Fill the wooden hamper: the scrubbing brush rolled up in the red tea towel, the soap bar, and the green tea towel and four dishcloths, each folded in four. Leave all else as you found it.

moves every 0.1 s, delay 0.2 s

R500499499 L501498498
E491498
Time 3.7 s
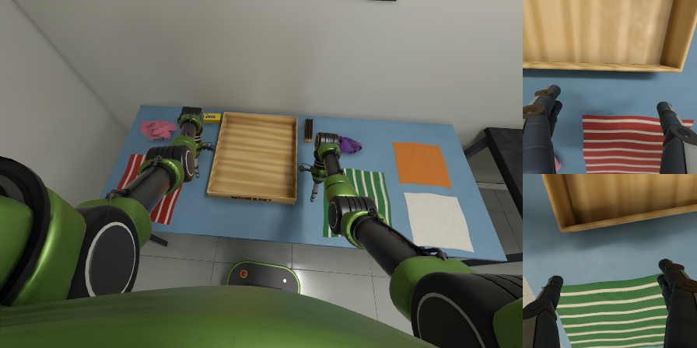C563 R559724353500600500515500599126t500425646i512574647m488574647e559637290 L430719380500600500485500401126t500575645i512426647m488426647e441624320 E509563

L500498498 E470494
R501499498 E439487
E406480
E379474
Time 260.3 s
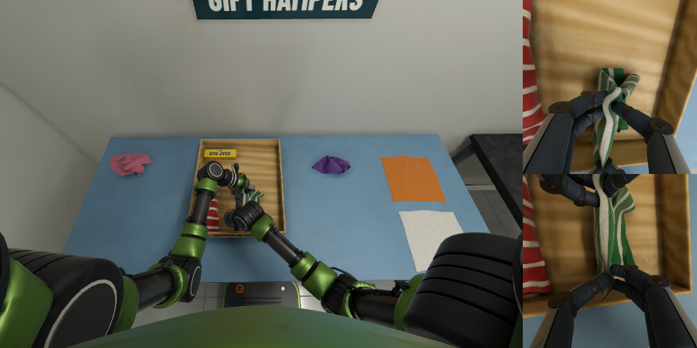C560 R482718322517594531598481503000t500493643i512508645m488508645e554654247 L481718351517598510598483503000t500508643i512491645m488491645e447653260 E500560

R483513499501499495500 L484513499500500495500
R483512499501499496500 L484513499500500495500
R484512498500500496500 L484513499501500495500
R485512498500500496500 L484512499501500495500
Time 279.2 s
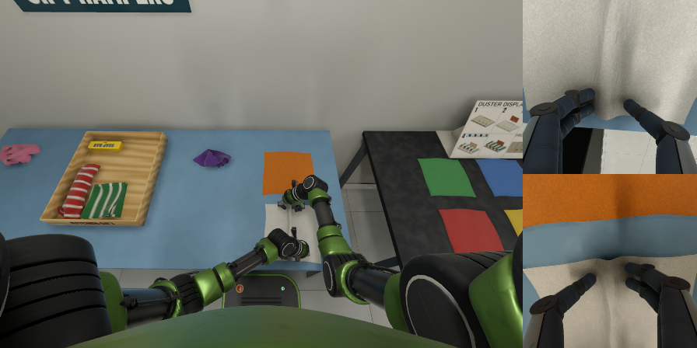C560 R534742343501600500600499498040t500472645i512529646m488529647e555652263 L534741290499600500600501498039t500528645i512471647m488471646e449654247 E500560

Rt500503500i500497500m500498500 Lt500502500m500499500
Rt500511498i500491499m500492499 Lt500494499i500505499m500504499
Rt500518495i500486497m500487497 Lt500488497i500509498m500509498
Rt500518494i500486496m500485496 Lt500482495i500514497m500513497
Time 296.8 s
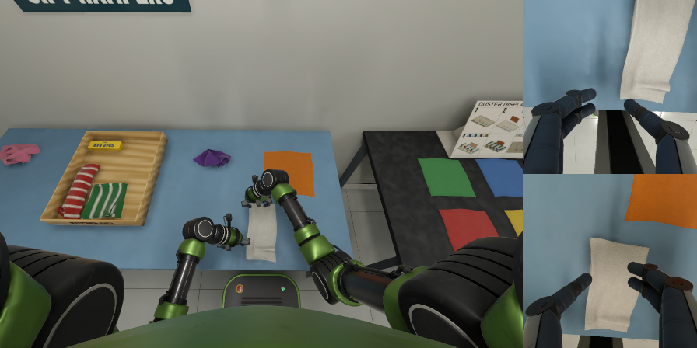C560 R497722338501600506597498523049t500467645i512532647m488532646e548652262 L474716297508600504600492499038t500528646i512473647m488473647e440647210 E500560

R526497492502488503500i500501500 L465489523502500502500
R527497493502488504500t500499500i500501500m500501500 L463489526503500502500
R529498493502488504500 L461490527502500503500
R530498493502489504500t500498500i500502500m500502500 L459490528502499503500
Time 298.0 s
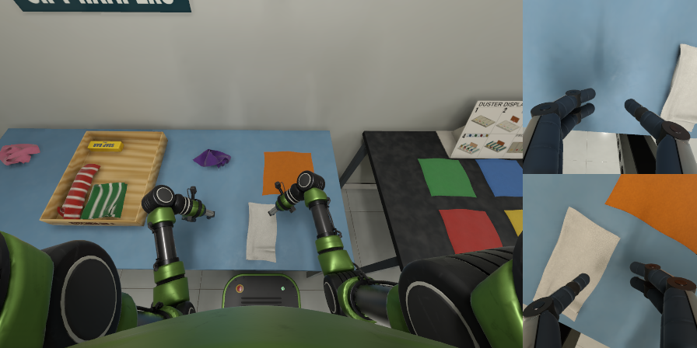C560 R520720333486598511584506554055t500463645i512535647m488535646e555654251 L440708320501600510600499500040t500529646i512472647m488472647e449653232 E500560

hold
hold
L501500499
hold
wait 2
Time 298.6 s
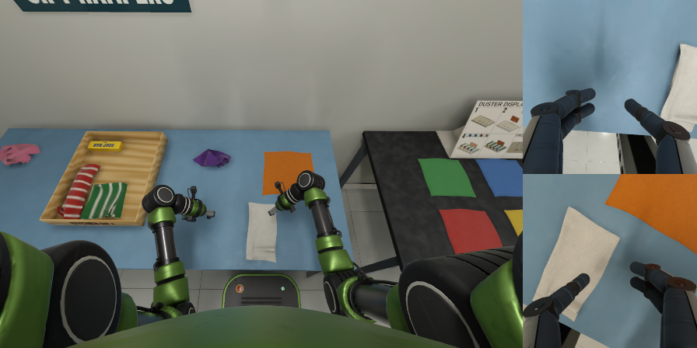C560 R520720333486598511584506554055t500463645i512535647m488535646e555654252 L441708320501600510600499500040t500529646i512472647m488472647e449653232 E500560

R496502495500494499500
R491506492500488498500
R488508490500484497500
R488509489500484496500
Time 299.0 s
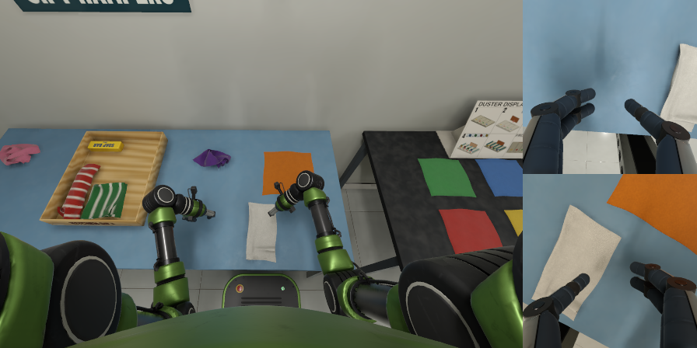C560 R519721332486599510582506557055t500463645i512535647m488535646e555654252 L441708320501600510600499500040t500529646i512472647m488472647e449653232 E500560

R488508489500484497500
R489508489499483497500
R488508489499483497500
R488509489499483497500
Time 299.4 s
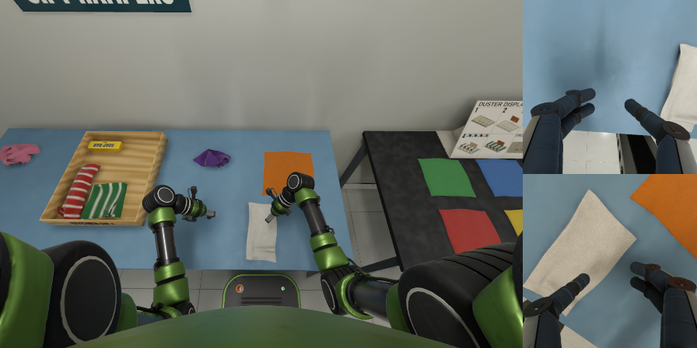C560 R515724328489599507569502573055t500463645i512535647m488535646e554654254 L441708320501600510600499500040t500529646i512472647m488472647e449653232 E500560

R488509490500484497500
R489508489500484497500
R489508489500484496500
R488508489500483497500
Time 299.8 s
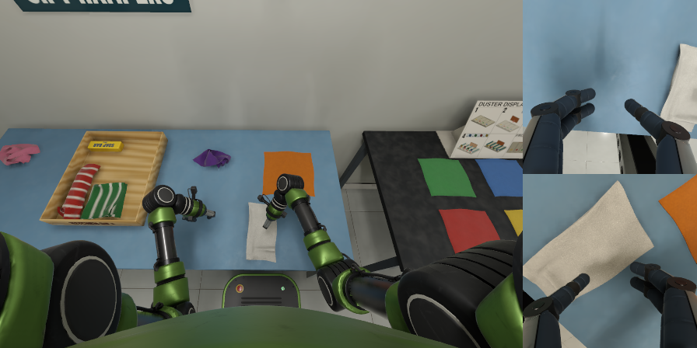C560 R511728325492600505552500586055t500463645i512535647m488535646e552653257 L441708320501600510600499500040t500529646i512472647m488472647e449653232 E500560

R488508489499483497500
R488508489499483497500
R489509489499484497500
R488509489500484497500
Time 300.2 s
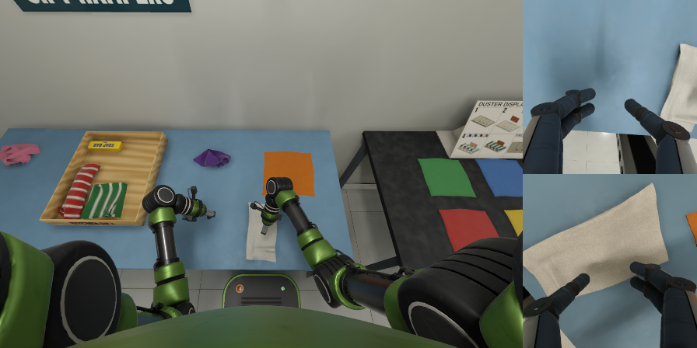C560 R507731321495600503532499595055t500463645i512535647m488535646e549653260 L441708320501600510600499500040t500529646i512472647m488472647e449653232 E500560

R489508489500484497500
R489508489500484497500
R493505493499489498500
hold
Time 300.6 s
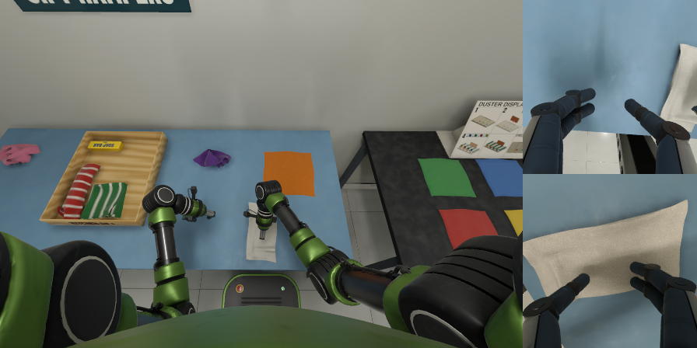C560 R502734317499600502512498599055t500463645i512535647m488535646e546652262 L441708320501600510600499500040t500529646i512472647m488472647e449653232 E500560

hold
hold
hold
R500499499
R500502499
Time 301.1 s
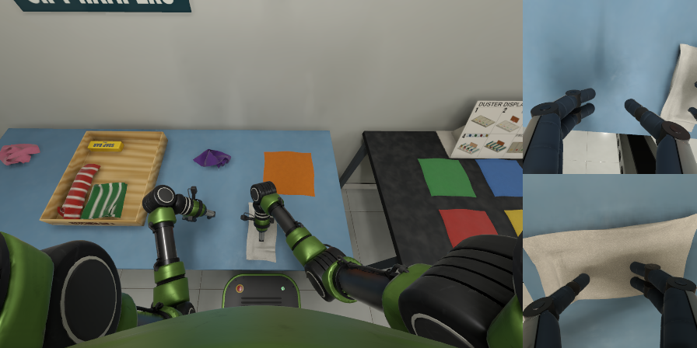C560 R501735316500600501505499600055t500463645i512535647m488535646e545652263 L441708320501600510600499500040t500529646i512472647m488472647e449653232 E500560

R500506499501500500500
R501510499
R501512498
R501512498
R501512499
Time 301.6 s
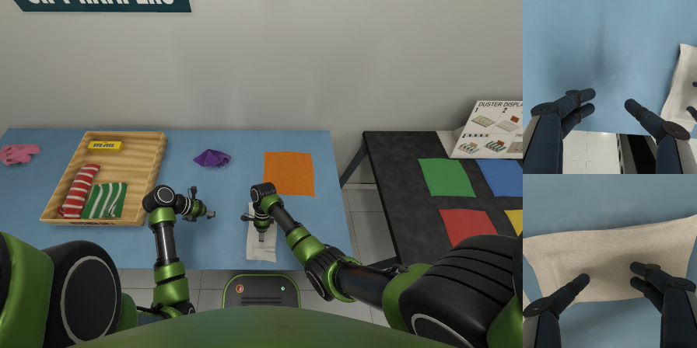C560 R501737316500600501505499600055t500463645i512535647m488535646e544652264 L441708320501600510600499500040t500529646i512472647m488472647e449653232 E500560

R501509499
R501505499
hold
hold
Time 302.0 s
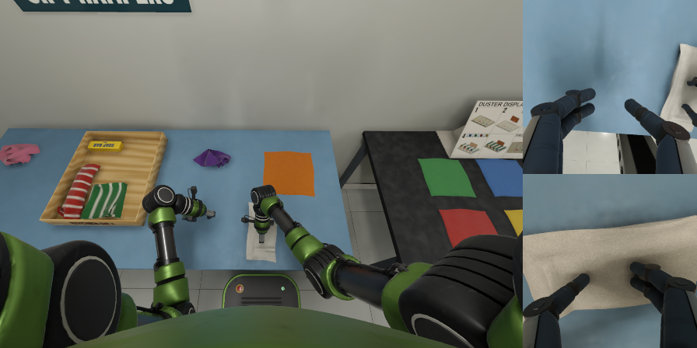C560 R501741316500600501505499600055t500463645i512535647m488535646e544651265 L441708320501600510600499500040t500529646i512472647m488472647e449653232 E500560

Rt500503500i500497500m500498500
Rt500509499i500493499m500493499
R500502499t500515497i500489498m500489498
Rt500513497i500489498m500490498
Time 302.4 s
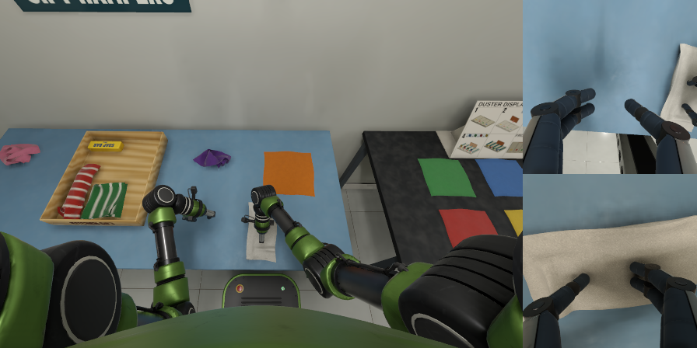C560 R501741316500600501505499600053t500464645i512535647m488535646e543651265 L441708320501600510600499500040t500529646i512472647m488472647e449653232 E500560

Rt500508499m500493500
R501501498t500502501i500496501
hold
Rt500497501i500501501m500501501
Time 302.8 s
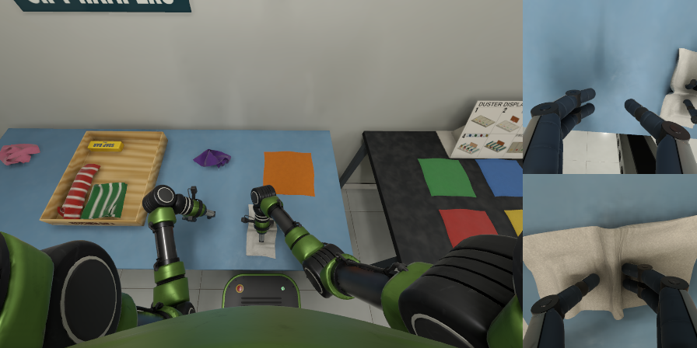C560 R501742316500600502505498600029t500478643i512524645m488524645e543651265 L441708320501600510600499500040t500529646i512472647m488472647e449653232 E500560

Rt500493502i500505501m500505501
Rt500490502i500508501m500507501
Rt500491502i500508501m500508501
Rt500491501i500507501m500507501
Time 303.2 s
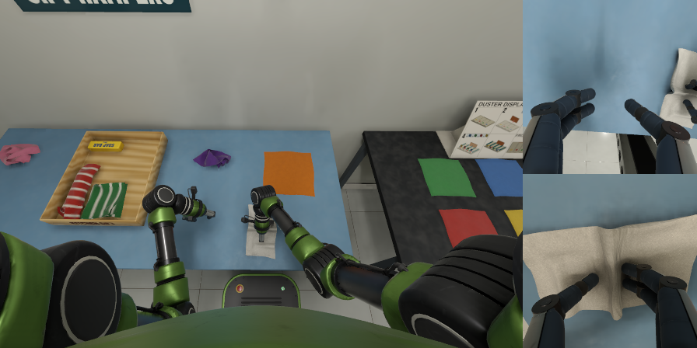C560 R501742316500600502505498600033t500475644i512525646m488525646e543651265 L441708320501600510600499500040t500529646i512472647m488472647e449653232 E500560

Rt500492501i500505501m500505501
Rt500493501m500504501
Rt500498501i500501501m500502501
Rt500507499i500495499m500495499
